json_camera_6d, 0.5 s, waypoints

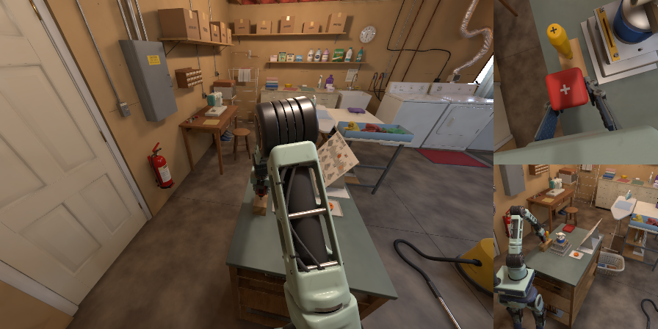R 77 136 863, 7 54 84, 98 13 -16, 41. Base. Camera 741, 0 -83 -56
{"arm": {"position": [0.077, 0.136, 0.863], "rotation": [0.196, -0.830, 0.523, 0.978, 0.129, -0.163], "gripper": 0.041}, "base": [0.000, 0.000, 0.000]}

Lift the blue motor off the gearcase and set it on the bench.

{"arm": {"position": [0.077, 0.135, 0.862], "rotation": [0.193, -0.826, 0.530, 0.978, 0.122, -0.167], "gripper": 0.078}, "base": [0.000, 0.000, 0.000]}
